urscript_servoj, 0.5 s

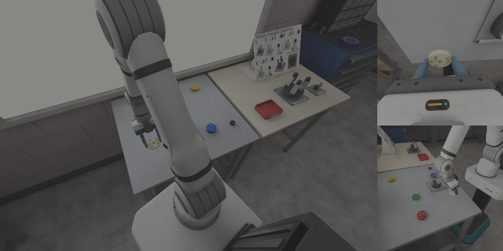R joints 6 29 126 4 50 3, 384 -19 110, -41 9 -91, -21 -98 0, 57. Torso joints 532. Camera -20 103 755, 46 -38 -80, -64 -77 0
servoj([0.0970, 0.5091, 2.1986, 0.0695, 0.8657, 0.0577])
rq_move(124)
set_torso([0.532])

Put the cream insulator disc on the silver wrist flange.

servoj([0.2827, 0.4184, 2.0491, -0.1832, 1.0961, -0.2749])
rq_move(151)
